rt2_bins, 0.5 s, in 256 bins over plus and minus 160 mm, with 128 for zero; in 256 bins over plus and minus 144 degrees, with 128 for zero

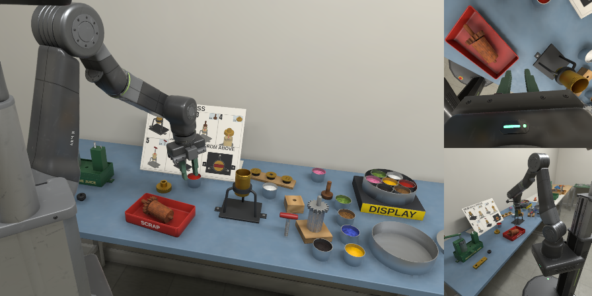R 218 -452 994, 3 -13 -99, -2 -99 13, 28. Base. Camera -604 -27 1533, 75 -50 -43, -54 -84 3

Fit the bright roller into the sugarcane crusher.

0 66 59 141 126 122 113 182 128 128 128
